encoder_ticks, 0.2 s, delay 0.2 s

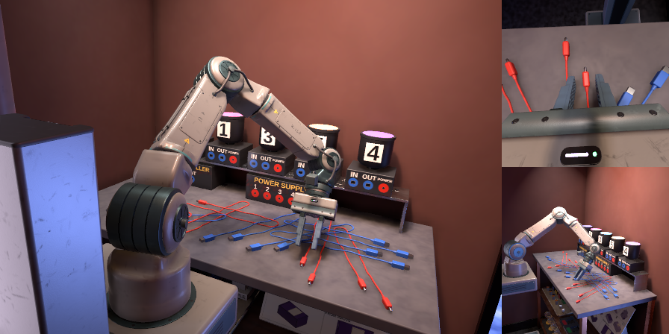R joints -13 53 -50 101 18 73 133, 415 -199 52, -58 -3 -81, -5 100 0, 30. Torso joints 511. Base. Camera -385 -375 502, 88 37 -30, 41 -91 6
1896,2650,1475,3200,2258,2877,3556,30,511,0,0,2048

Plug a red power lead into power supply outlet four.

1909,2687,1499,3219,2284,2825,3551,30,511,0,0,2048
